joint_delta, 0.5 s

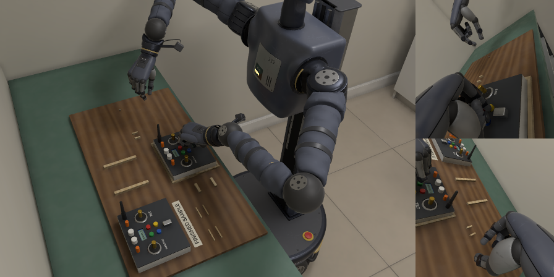R joints 119 70 -123 129 78 -46 28, 451 -213 139, 1 0 -100, 81 59 1, 7, tips 15 31 124, 16 63 126, 7 43 74, -10 40 66, -22 39 60. L joints 76 47 -103 133 23 -34 54, 390 0 58, 17 -30 -94, -45 82 -35, 0, tips 21 -44 80, 16 -52 126, 6 -44 75, -10 -40 66, -22 -39 59. Torso joints 628. Base. Camera 765 894 1018, -32 -64 -69, -90 44 1

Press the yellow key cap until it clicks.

R500498501494507501494501t500500500i499499500m500500500r500500500l500500499 L502483492488516482497500t500500500i501507498m500500501r500500501l500500500 T499 B500500500
